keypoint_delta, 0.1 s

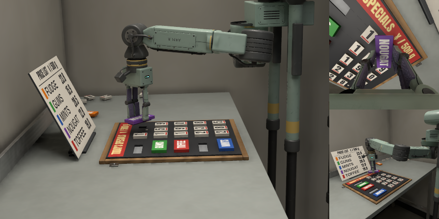R -94 409 1667, 0 100 1, -72 0 69, 41. Base. Camera 485, -1 23 97, 100 4 0

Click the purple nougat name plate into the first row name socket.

R503502440504500516500500482 B500500500
